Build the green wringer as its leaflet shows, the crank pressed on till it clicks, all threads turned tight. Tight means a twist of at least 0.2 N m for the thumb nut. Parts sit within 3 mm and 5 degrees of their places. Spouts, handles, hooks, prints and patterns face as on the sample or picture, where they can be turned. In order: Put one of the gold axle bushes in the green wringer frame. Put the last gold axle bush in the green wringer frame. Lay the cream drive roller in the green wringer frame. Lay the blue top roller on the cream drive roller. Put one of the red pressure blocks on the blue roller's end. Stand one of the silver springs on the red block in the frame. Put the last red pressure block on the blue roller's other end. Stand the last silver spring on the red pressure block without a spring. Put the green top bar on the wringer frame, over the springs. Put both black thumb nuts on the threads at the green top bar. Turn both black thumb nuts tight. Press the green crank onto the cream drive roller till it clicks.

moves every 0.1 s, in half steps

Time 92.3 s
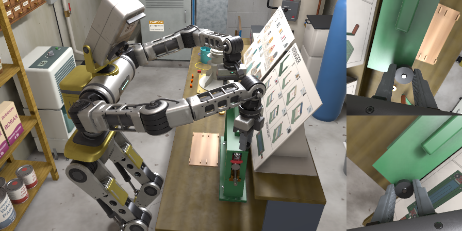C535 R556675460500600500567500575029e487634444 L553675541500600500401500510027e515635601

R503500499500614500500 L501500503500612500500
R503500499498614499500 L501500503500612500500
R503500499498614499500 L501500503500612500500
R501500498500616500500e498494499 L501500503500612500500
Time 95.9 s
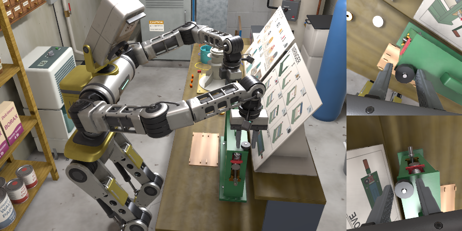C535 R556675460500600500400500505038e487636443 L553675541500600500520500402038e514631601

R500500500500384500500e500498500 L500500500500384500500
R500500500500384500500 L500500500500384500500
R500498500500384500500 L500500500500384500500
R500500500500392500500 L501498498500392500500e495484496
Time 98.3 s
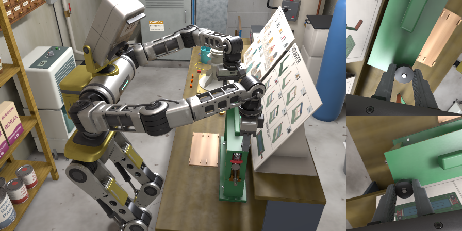C535 R556675460500600500527500596027e487634444 L553675541500600500400500502028e515635601

R502500501500616500500 L499500502502616501500
R502500501501616498500 L499500502502618501500
R502500501501616498500e498492499 L499500502500618500500
R502500501500616500500 L499500502500616500500
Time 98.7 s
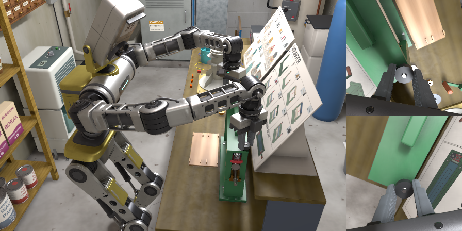C535 R556675460500600500590500543027e487633444 L553675541500600500437500578028e515637601

R502500501501616498500 L499500502500616500500
R500500500501616498500 L499500502502616501500
R500500500500616500500e497492501 L499500502502616501500
R500500500500616500500 L499500502500618500500
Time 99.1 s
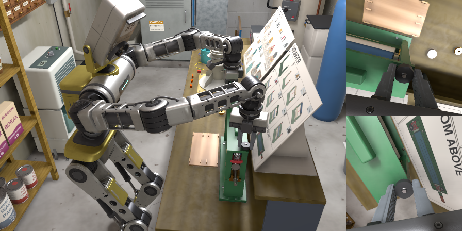C535 R556675460500600500591500459027e487633444 L553675541500600500519500598028e516638601

R500500500500616500500 L499500502500618500500
R501500498500608500500 L499500502502608501500
R501500498500568500500 L499500502502568501500
R501500498500526500500
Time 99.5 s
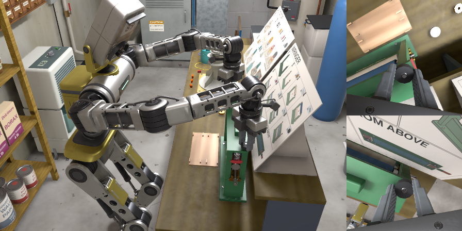C535 R556675460500600500551500414027e487632444 L553676541500600500572500569028e516639600

L499500502500504500500
hold
hold
R500500500500484500511 L499500502502484501510
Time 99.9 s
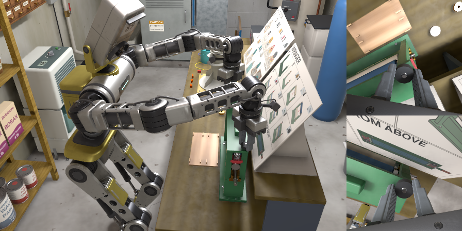C535 R556675460500600500550500414027e487632444 L553676541500600500573500569034e516640601

R500500500500464500500e498494499 L499500502502466501500e496490499
R500500500500432500500 L501500498500432500500
R500500500500402500500 L500500500500402500500
R500502500500386500500 L500500500500388500500
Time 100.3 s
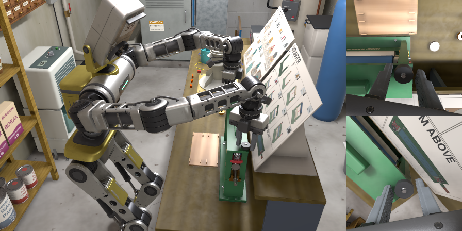C535 R556675460500600500589500454038e487632444 L553676541500600500525500597038e516638601

R500500500500384500500e498500499 L500500500500386500500
R500498500500384500500 L500500500500384500500
R500498500500382500500 L500500500500384500500
R500502500500382500500 L500500500500386500500
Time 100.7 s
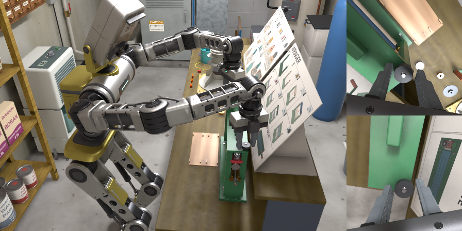C535 R556675460500600500592500539038e487633444 L553676541500600500443500582038e516637601

R500502500500384500500 L500500500500386500500
R500500500500384500500e500500500 L500500500500384500500e497486501
R500500500500384500500 L500500500500384500500
R499498502500384500500 L500498500500386500500
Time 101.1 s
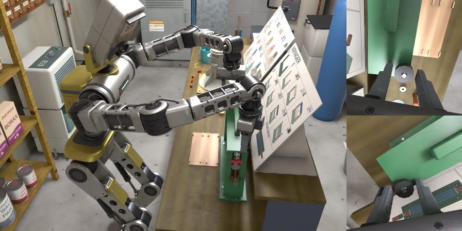C535 R556675460500600500531500595038e487634444 L552676541500600500401500511038e515635601

R499500502500384500500 L500500500500386500500
R500500500500384500500e500498500 L500500500501384498500
R500500500500384500500 L500500500500384500500
R500500500500384500500 L500500500500386500500
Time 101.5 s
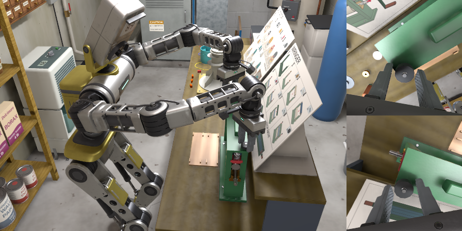C535 R556675460500600500457500590038e487635444 L552675541500600500420500440038e515634601

R500502500498382499500 L501500498500386500500
R500500500500382500500e498500499 L499500497500386500500
R501500498500384500500 L500500500500384500500
R500498500500384500500 L499500502500384500500
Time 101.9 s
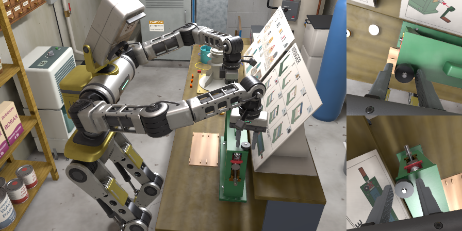C535 R556675460500600500401500515038e487635443 L553676541500600500504500400038e514632601

R500500500500384500500 L500500500500386500500e494484498
R500500500500384500500e496500499 L500500500500386500500
R500500500498384499500 L500498500500384500500
R500500500498384499500 L500500500500384500500
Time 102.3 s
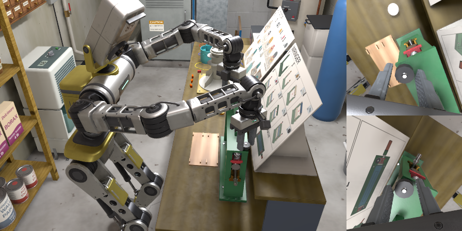C535 R556675460500600500425500434038e487636443 L553675541500600500578500437038e513629601

R500502500500392500500 L500500500500394500500
R500500500500432500500 L500500500500434500500
R500500500500474500500 L498500499500476500500
R500500500
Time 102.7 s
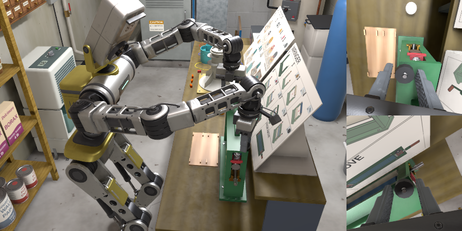C535 R556675460500600500458500409038e488637443 L552676541500600500596500473038e513627601

hold
R500500500500504500486 L500500500500502500486
R500500500500516500500e497490501 L500500500500514500500
R500500500500534500500 L500500500501532503500
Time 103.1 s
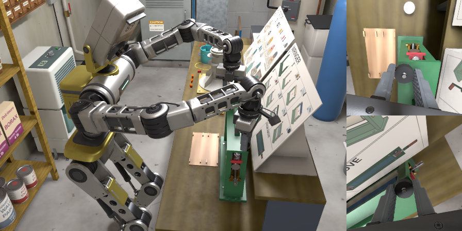C535 R556675460500600500451500413028e487636443 L553676541500600500594500466029e513628601

R500500500500566500500 L500500500501568503500
R500500500500598500500 L500500500500598500500
R500500500500612500500 L499500502500612500500
R500500500500616500500 L499500502500614500500
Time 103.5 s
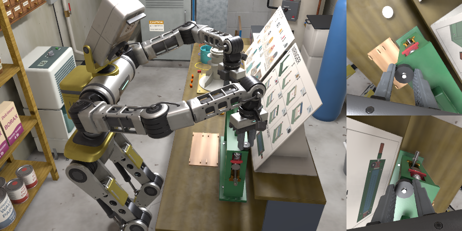C535 R556675460500600500410500457028e488636444 L553676541500600500558500418029e514630601

R500500500500616500500e497492501 L499500502500614500500
R500500500500616500500 L499500502499616502500
R500500500500616500500 L499500502499616502500
R500500500500616500500 L499500502500614500500e502504501
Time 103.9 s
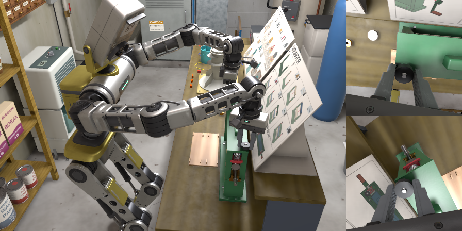C535 R556675460500600500409500541028e487635444 L553676541500600500476500403029e514633601

R500500500500616500500 L499500502500614500500
R500500500500618500500 L499500502500616500500
R500500500500618500500e496496499 L499500502500616500500
R500500500500616500500 L499500502500614500500
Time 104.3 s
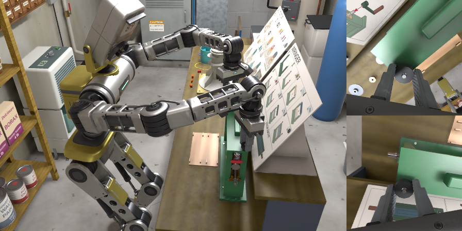C535 R556675460500600500472500596028e487635444 L553676541500600500411500455029e515634601

R500500500500616500500 L501500503500614500500
R500500500500616500500e497492501 L501500503500616500500
R500500500500616500500 L501500503500616500500
R500500500500616500500 L501500503499614502500
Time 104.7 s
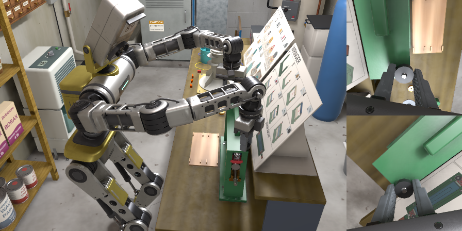C535 R556675460500600500563500577028e487634444 L553676541500600500412500547029e515636601

R500500500500616500500 L502500501500614500500
R500500500500616500500 L502500501500614500500
R500500500500616500500e498492499 L502500501500616500500
R500500500500616500500 L502500501500616500500
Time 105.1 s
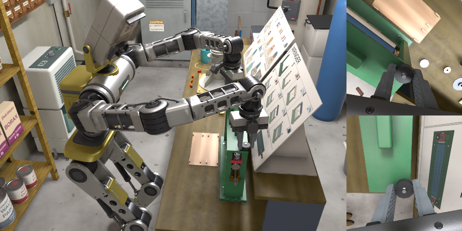C535 R556675460500600500599500513028e487633444 L552676541500600500468500595029e516638600

R500500500500616500500 L500500500500614500500
R500500500500616500500e497494501 L500500500500614500500
R500500500500616500500 L500500500500616500500e501500498
R500500500500610500500 L500500500500608500500
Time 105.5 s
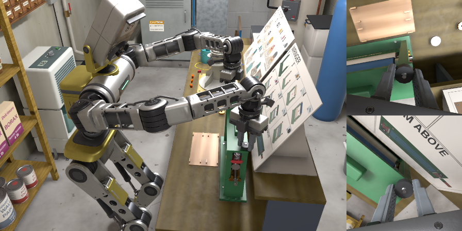C535 R556675460500600500567500426028e487632444 L553676541500600500559500581029e516639600

R500500500500570500500 L500500500500568500500
hold
L500500500500504500500
R500500500500500500500
hold
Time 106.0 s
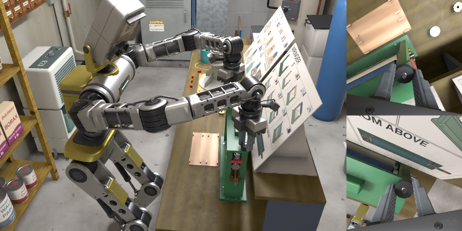C535 R556676460500600500550500414028e486632444 L553676541500600500574500568029e516639600

R500500500500498500510 L500500500500498500510
R500500500500486500500 L500500500500486500509
R500500500500468500500 L500500500500468500500
R500500500500434500500 L500500500500434500500
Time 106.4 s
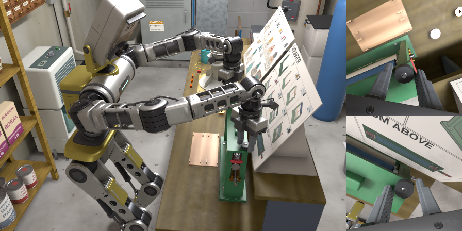C535 R556676460500600500560500420038e487632444 L553676541500600500565500576038e516639600

R500500500500402500500 L500500500500404500500
R500500500500388500500e500500500 L500500500500392500500
R500500500500386500500 L500500500500388500500
R500500500500384500500 L502500501500388500500
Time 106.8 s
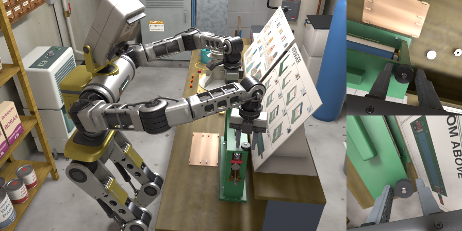C535 R556675460500600500599500485038e487633444 L552676541500600500495500600038e516638600

R500500500500384500500 L502500501500388500500e497488501
R502500501500386500500 L500500500500388500500
R500500500500386500500e501500503 L498500499500388500500
R500500500500384500500 L500500500500388500500
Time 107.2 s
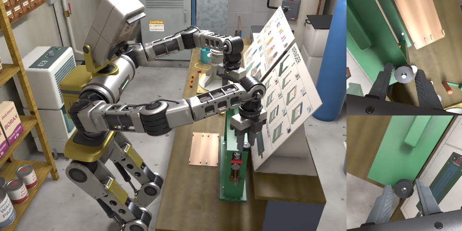C535 R556676460500600500576500565038e487634444 L553676541499600500423500564038e515636601

R500498500500384500500 L500498500500386500500
R500500500500386500500 L500498500500386500500
R500502500500386500500e500500500 L500502500500388500500
R500500500498384499500 L500502500500388500500
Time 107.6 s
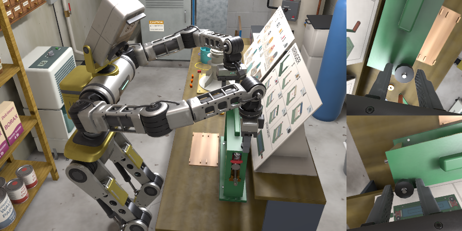C535 R556676460500600501501499600038e487635444 L553676541500600500401499485038e515635601

R500498500498384499500 L500500500500388500500
R500500500500386500500 L500498500500388500500
R500502500500386500500e500500500 L500500500502388501500e496484499
R500502500500384500500 L500500500502388501500
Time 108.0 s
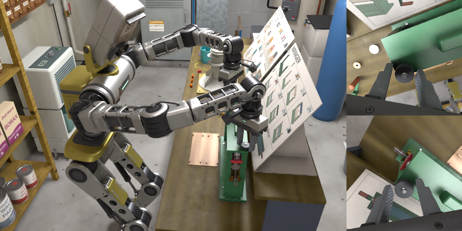C535 R556676460500600500425500566038e487635444 L553676541499600500445500417038e515633601

R500498500500384500500 L500500500500388500500
R500500500500386500500 L500500500500388500500
R500500500500386500500e500498500 L500500500500386500500
R500500500500384500500 L500500500501386498500
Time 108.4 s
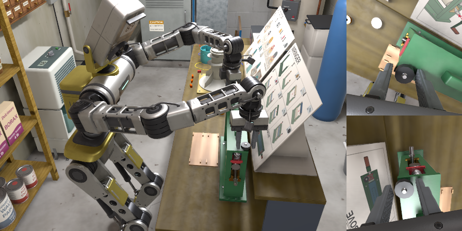C535 R556676460500600500401500487038e488636444 L553676541500600500525500403038e514631601

R500498500500384500500 L500500500502396501500
R499502502500386500500 L500500500500434500500
R500502500500394500500e498498499 L500500500500476500500
R500500500501432498500
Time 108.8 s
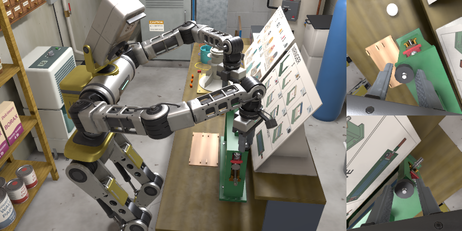C535 R556676460500600500436500423038e488636444 L553676541500600500569500427038e513630601

hold
R500500500500496500500
hold
R500500500
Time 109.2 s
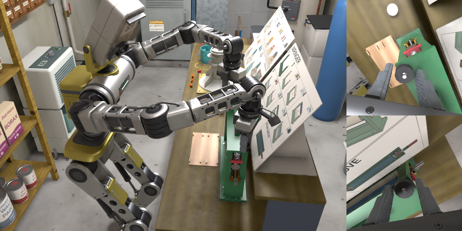C535 R556676460500600500453500412038e487636443 L553676541500600500569500427038e514630601

R500500500500504500481 L500500500500502500482
R500500500500514500500 L500500500500514500500
R500500500500532500500 L500500500500530500500
R500500500500566500500 L500500500500562500500
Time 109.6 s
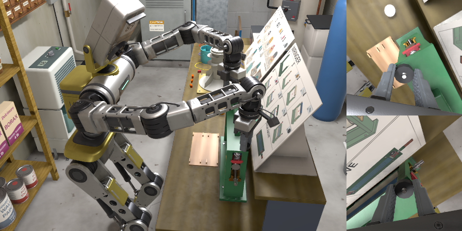C535 R556676460500600500443500418029e487636443 L553676541500600500560500420029e514630601

R500500500500596500500 L500500500500592500500
R500500500500610500500 L500500500500606500500
R500500500500612500500e501492503 L500500500500610500500
R500500500500612500500 L500500500500610500500
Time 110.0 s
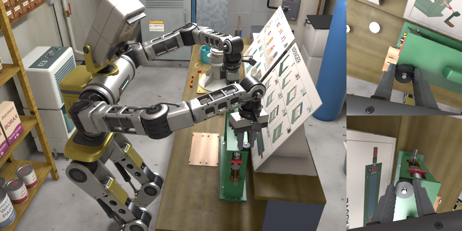C535 R556676460500600500402500480029e487636443 L553676541500600500491500400029e514632601

R500500500500612500500 L499500502500610500500e503504499
R500500500500614500500 L499500502500608500500
R500500500500614500500 L499500502500608500500
R500500500500612500500e501494503 L499502502500610500500
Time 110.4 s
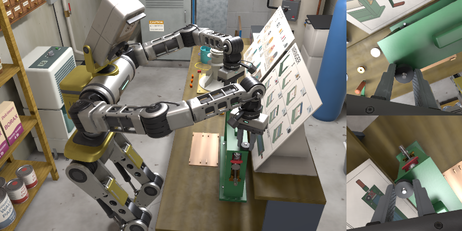C535 R556676460500600500420500560029e487636443 L553676541500600500421500438029e515634601

R500500500500612500500 L499502502500610500500
R500500500500614500500 L499502502500608500500
R500500500500614500500 L499502502500608500500
R500500500500614500500e499494502 L499502502500610500500
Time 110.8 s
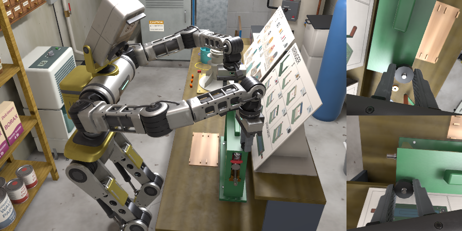C535 R556676460500600500491500600029e487635444 L553676541500600500401500514029e515636601

R500500500500612500500 L499502502500610500500
R500500500500612500500 L499502502500608500500
R500500500500614500500 L499502502500608500500
R500500500500614500500e498494499 L499502502500610500500e499500502
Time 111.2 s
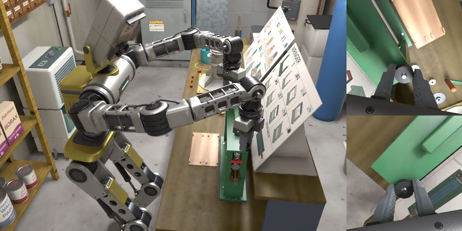C535 R556676460500600500560500580029e487635444 L553676541500600500434500575029e516638601

R500500500500612500500 L499502502500608500500
R500500500500612500500 L499502502500594500500
R500500500500610500500e497494501 L499502502500578500500
R500500500500598500500 L499502502500566500500
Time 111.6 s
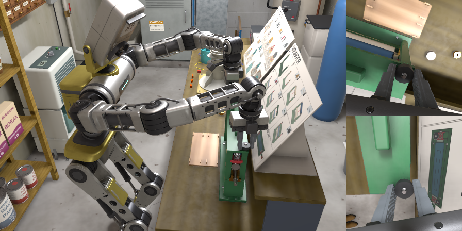C535 R556676460500600500600500509029e487633444 L553676541500600500501500600029e516638601

R500500500500582500500 L499502502500560500500
R500500500500568500500 L499502502500554500500
R500500500500562500500 L499500502500548500500
R500500500500556500500 L499500502500530500500
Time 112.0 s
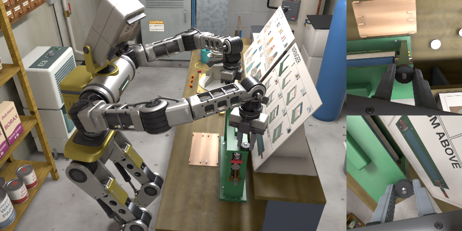C535 R556676460500600500586500450029e487633444 L552676541500600500545500590028e516639601

R500500500500550500500
R500500500500530500500
hold
R502500501500502500500
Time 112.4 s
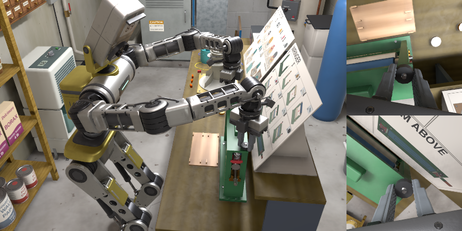C535 R556676460500600500573500431027e487633444 L552676541500600500548500588027e516639601

hold
hold
L502500501500508500500
L502500501502518501500
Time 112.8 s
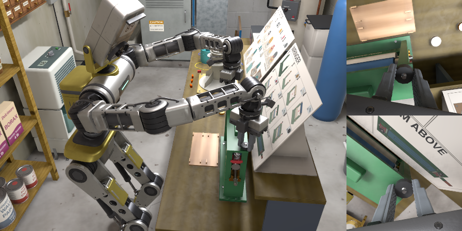C535 R556676460500600500572500431027e487633444 L552676541500600500549500587027e516639601

L500500500500536500500
L500500500500550500500
L500500500500544500500
L500500500500530500500
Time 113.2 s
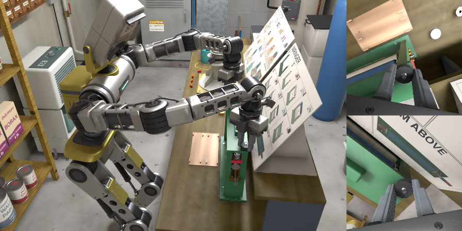C535 R556676460500600500572500431027e487633444 L552676541500600500568500573027e516639601

L500500500500518500500
hold
hold
R502500501500486500511
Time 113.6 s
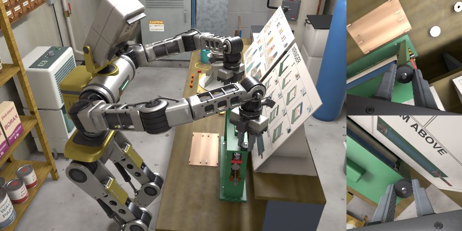C535 R556676460500600500572500431027e487633444 L552676541500600500574500568027e516639601

R502500501500470500500e497494501
R502500501500440500500
R500500500500414500500
R498500499500402500500 L500500500500506500500
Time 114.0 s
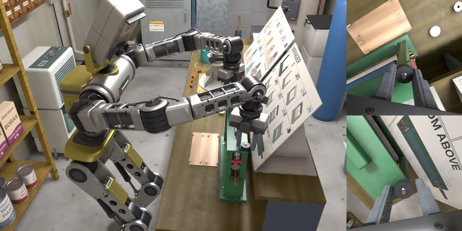C535 R556676460500600500594500465038e487633444 L552676541500600500574500567027e516639601

R500500500500406500500
R500500500500442500500
R500500500500478500500
R500500500
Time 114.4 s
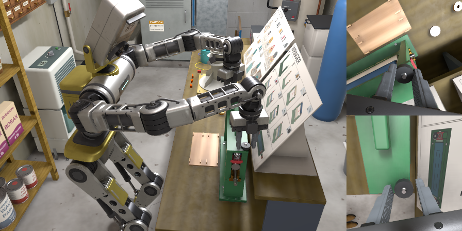C535 R556676460500600500600500509038e487634444 L552676541500600500574500567027e516639601

hold
R500500500500502500481
R500500500500508500500
R500500500500518500500e499492502
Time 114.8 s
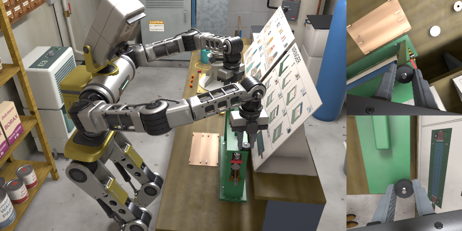C535 R556676460500600500600500507027e487634444 L552676541500600500574500567027e516639601

R500500500500536500500
R500500500500548500500
R500500500500542500500
R500500500500530500500
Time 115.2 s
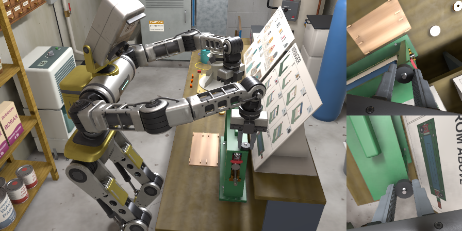C535 R556676460500600500599500484027e487633444 L552676541500600500575500567027e516639601

R501500498500518500500
R501500498500510500504
hold
hold
hold
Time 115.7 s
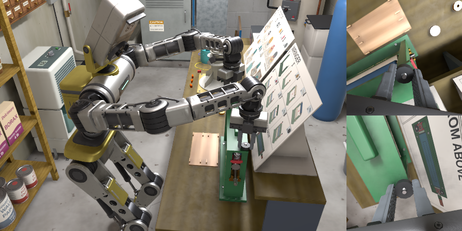C535 R556676460500600500597500477027e487633444 L552676541500600500575500566027e516639601

hold
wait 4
R501500498500504500523 L500500500500502500523
hold
hold
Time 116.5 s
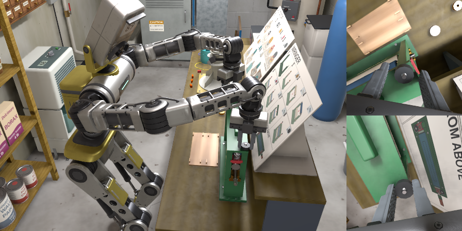C535 R556676460500600500597500476027e487633444 L552676541500600500575500566050e516639601

hold
hold
hold
R499498502 L499498502
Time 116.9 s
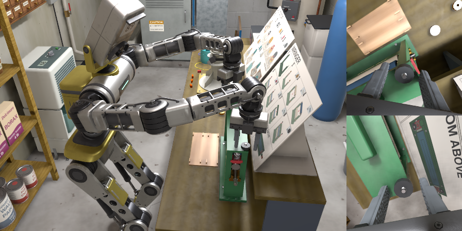C535 R556676459500600500597500474050e487633444 L552676541500600500575500566050e516639601

R500494500 L499492502
R494482504 L493484508
R484466510500496500500 L483480520500496500500
R462456519500492500500 L464486541500492500500
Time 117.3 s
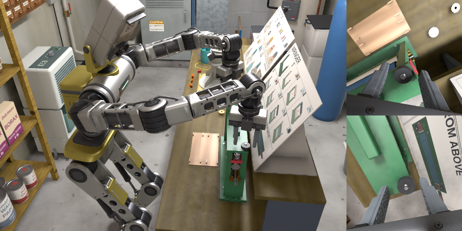C535 R555672460500600500597500475050e486631444 L551673543500600500575500567050e515638603

R439458533500488500500e464468461 L443500565500488500500
R416472544500482500500 L427518588500484500500
R400498554500480500500 L419534600500482500500
R395530556500478500500 L419544606501480503500e432522617
